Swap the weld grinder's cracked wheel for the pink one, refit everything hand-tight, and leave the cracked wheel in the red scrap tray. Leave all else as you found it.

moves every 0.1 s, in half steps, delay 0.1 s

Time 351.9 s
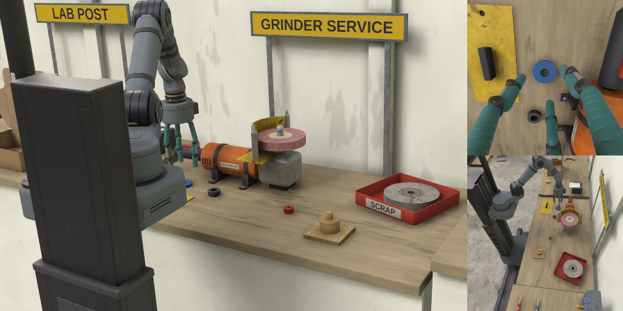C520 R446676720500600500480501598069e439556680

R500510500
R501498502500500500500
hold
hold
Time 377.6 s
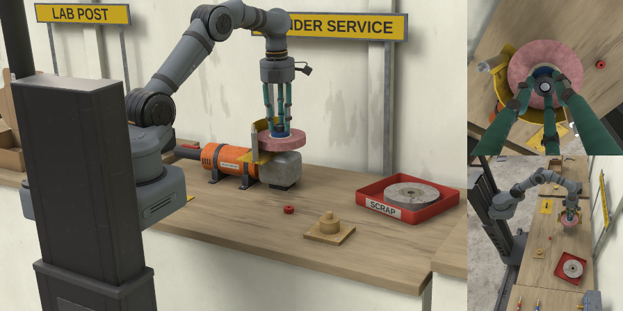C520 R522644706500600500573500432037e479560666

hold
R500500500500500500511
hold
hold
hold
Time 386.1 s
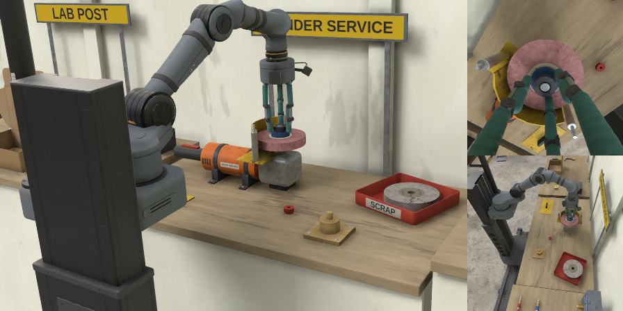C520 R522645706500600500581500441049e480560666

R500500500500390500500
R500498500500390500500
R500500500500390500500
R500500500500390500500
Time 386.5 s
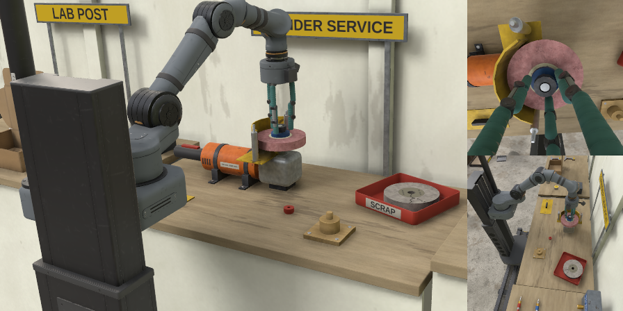C520 R522645706500600500598500518049e481558665

R500500500502390499500
R500500500500390500500
R500500500500390500500
R500500500500390500500
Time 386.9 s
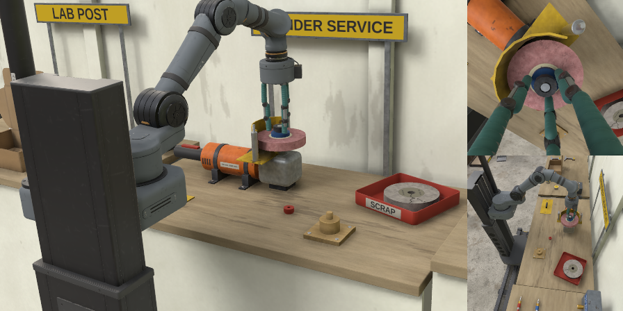C520 R522645706500600500562500578049e483556664

R500500500500390500500
R500500500500390500500
R500500500500390500500
R500500500500390500500
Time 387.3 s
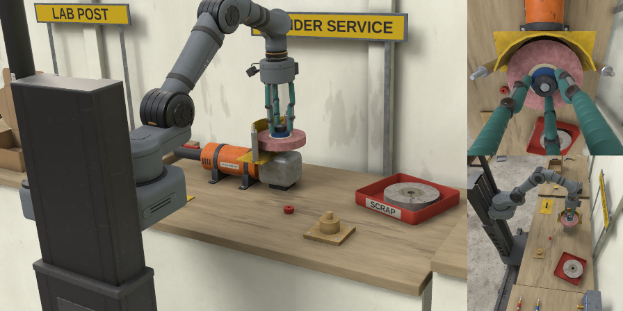C520 R522645706500600500475500597049e485555662

R500500500500390500500
R500500500500390500500
R500500500500390500500
R500500500500392500500
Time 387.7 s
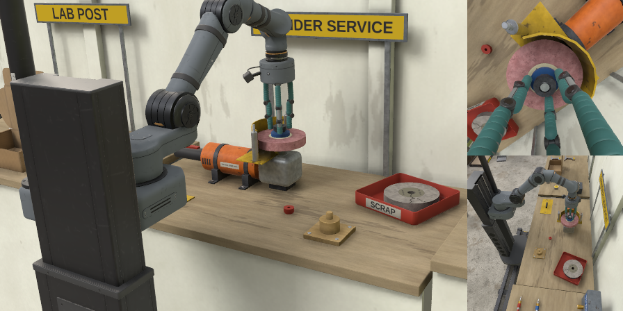C520 R522645706500600500417500556049e486555661

R500500500500390500500
R500500500500390500500
R500500500500390500500
R500500500499390498500
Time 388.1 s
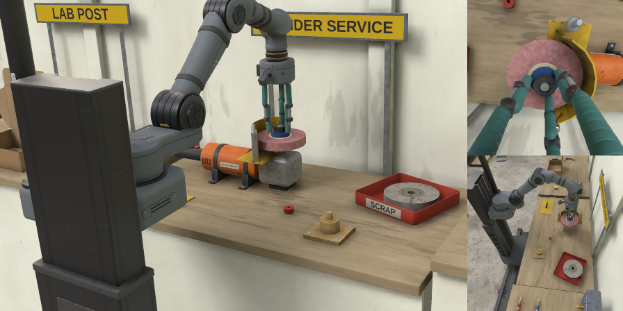C520 R522645706500600500405500467049e488555659

R500500500499390498500
R500500500500390500500
R500500500500390500500
R500500500500390500500
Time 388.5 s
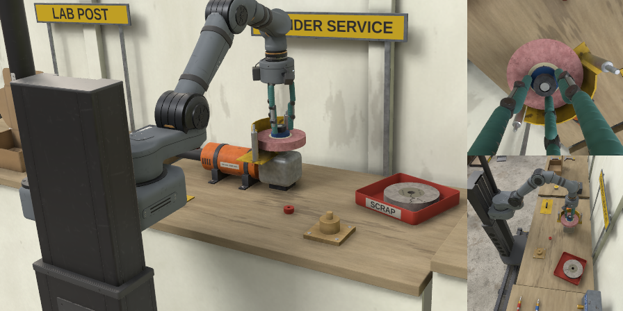C520 R522645706500600500460500409049e490555658

R500500500500398500500
R500500500500436500500
hold
R500500500500496500500
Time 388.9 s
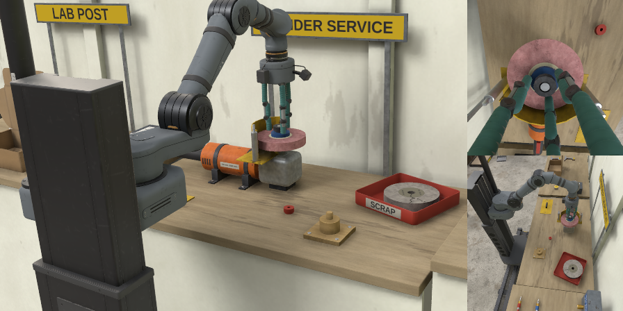C520 R522645705500600500526500404049e491556658

hold
hold
R500500500500502500484
hold
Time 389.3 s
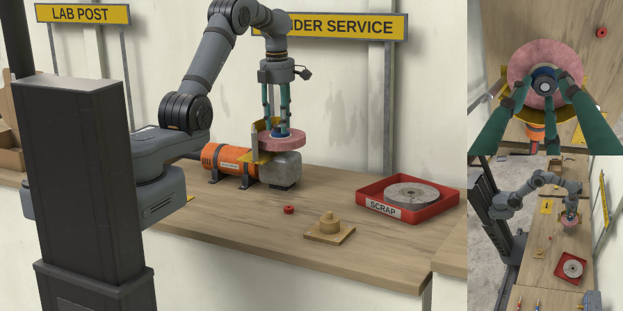C520 R522645705500600500528500404049e491556658

hold
hold
hold
hold
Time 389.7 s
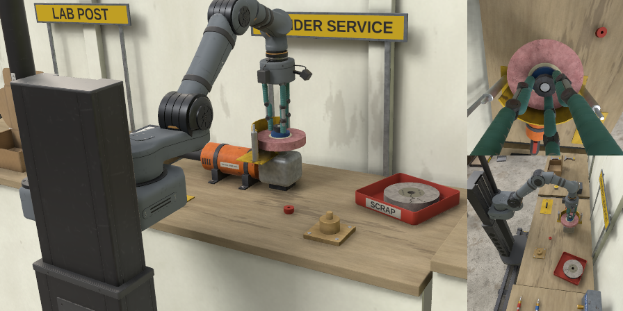C520 R522645705500600500528500404038e491556658

R500500500500508500494
R500500500500546500500
R500500500500586500500
R500500500500606500500
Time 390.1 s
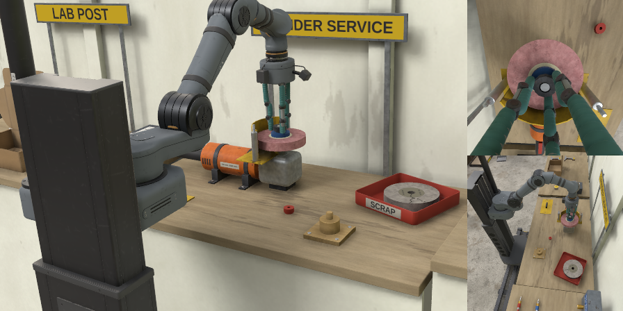C520 R522645705500600500521500402037e490556658

R500500500501610502500
R500500500501610502500
R500500500500610500500
R500500500501610502500e487496509
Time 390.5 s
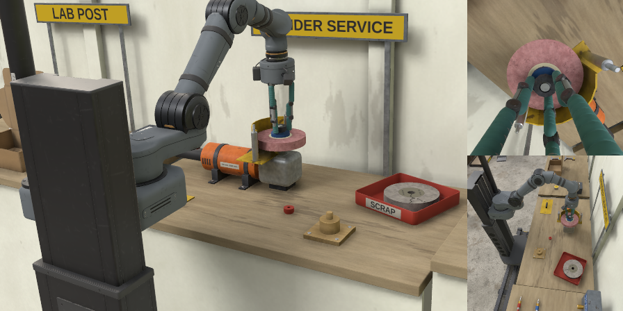C520 R522645705500600500439500421037e489555659

R500500500501612502500
R500500500500612500500
R500500500500610500500
R500500500500610500500
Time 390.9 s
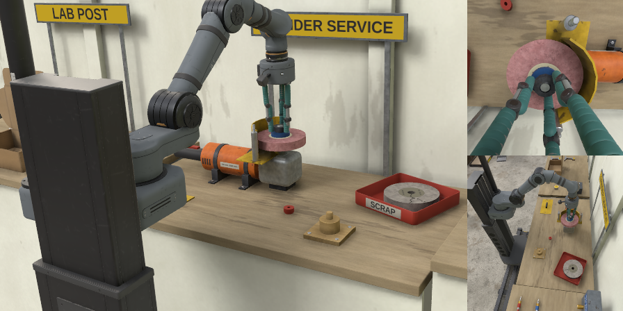C520 R522645705500600500400500492037e487555661

R500500500500610500500
R500500500501610502500
R500500500501610502500
R500500500501610502500
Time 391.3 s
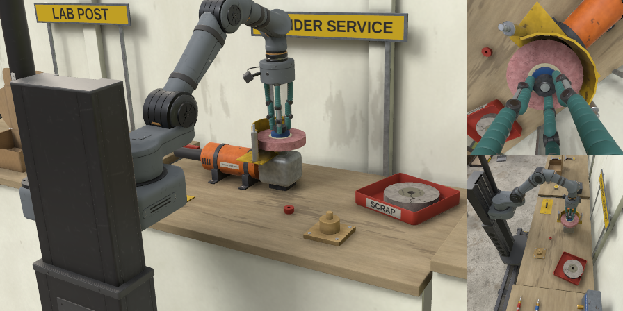C520 R522645705500600500426500567037e485555662

R500500500500610500500
R500500500500610500500
R500500500501612502500
R500500500501610502500
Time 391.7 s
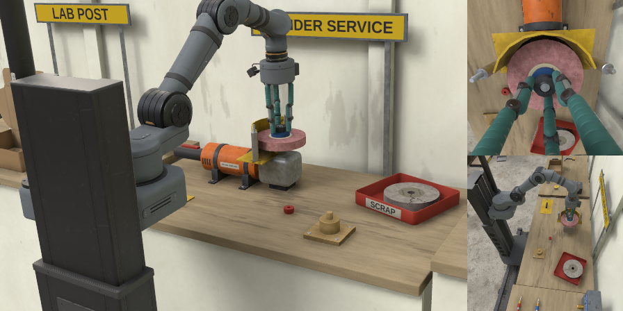C520 R522645705500600500499500600037e484556663

R500500500500610500500
R500500500500610500500
R500500500501610502500
R500500500500610500500
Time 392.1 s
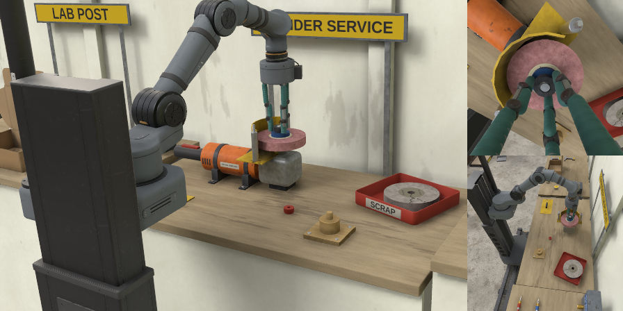C520 R522645705500600500565500576037e482557664

R500500500500610500500
R500500500500610500500
R500500500500610500500
R500500500500610500500
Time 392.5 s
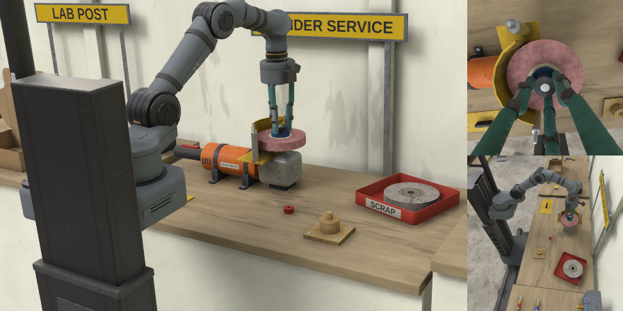C520 R522645706500600500600500494037e481559665

R500500500500602500500
R500500500502564499500
R500500500502524499500
hold
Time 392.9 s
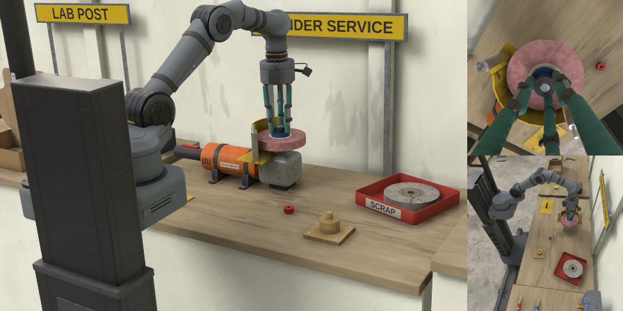C520 R522645706500600500573500432037e479561666

hold
R500500500500500500511
hold
hold
